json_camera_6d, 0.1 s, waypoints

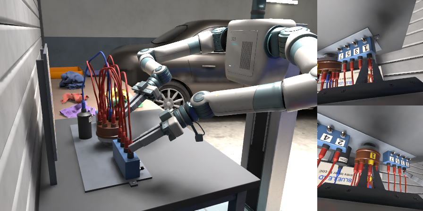R -145 32 1061, -63 66 -40, 68 22 -70, 14. L -81 130 817, -85 51 11, 5 28 -96, 14. Base. Camera 471, 2 -96 -28
{"right": {"position": [-0.145, 0.032, 1.061], "rotation": [0.375, 0.718, 0.586, 0.678, 0.219, -0.702], "gripper": 0.014}, "left": {"position": [-0.081, 0.130, 0.817], "rotation": [0.517, 0.814, 0.265, 0.046, 0.282, -0.958], "gripper": 0.014}, "base": [0.000, 0.000, 0.000]}

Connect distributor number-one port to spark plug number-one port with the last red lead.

{"right": {"position": [-0.145, 0.052, 1.069], "rotation": [0.378, 0.714, 0.589, 0.677, 0.222, -0.702], "gripper": 0.000}, "left": {"position": [-0.079, 0.153, 0.824], "rotation": [0.531, 0.804, 0.267, 0.045, 0.288, -0.957], "gripper": 0.000}, "base": [0.000, 0.000, 0.000]}
